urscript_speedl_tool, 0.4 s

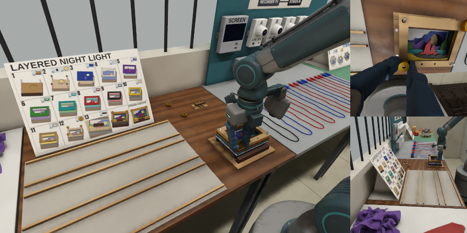R 238 420 455, 15 99 3, 95 -15 27, 22. Base. Camera 503, 3 59 81, 100 -5 0

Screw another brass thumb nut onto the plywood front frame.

speedl(in_tool([-0.022, -0.010, -0.001, 0.03, -0.33, 2.20]), a=5)
rq_move(254)
set_base([0.000, 0.000, 0.000])
